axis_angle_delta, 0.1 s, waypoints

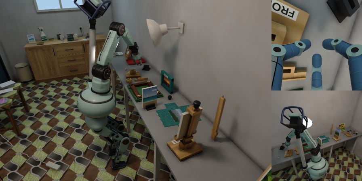R 431 384 934, 34 27 -90, 92 -30 26, 23, tips 0 -20 147, 17 10 147, -17 10 147. Base. Camera -174 -1379 1655, 26 83 -49, 95 -32 -4

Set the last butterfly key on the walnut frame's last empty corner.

position: -1.3 5.4 -0.3; rotation: 0.32 0.50 -0.80 10.9; gripper: 2.4; thumb: 0.0 0.1 0.0; index: 0.0 0.0 0.0; middle: 0.1 0.0 0.0
base: 0.0 0.0 0.0
